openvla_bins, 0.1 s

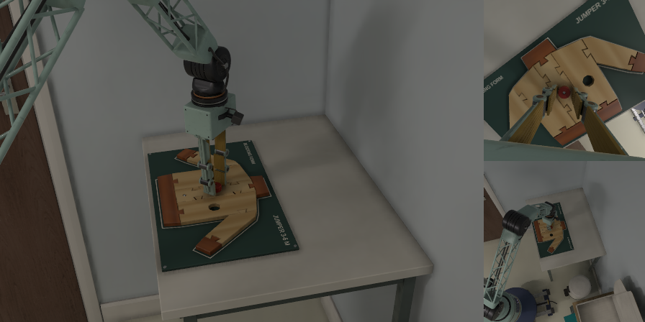R -72 54 1528, 3 85 52, -51 46 -72, 41. Base. Camera 903, -3 -85 -53

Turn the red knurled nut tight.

128 128 128 128 102 112 60 128 128 128
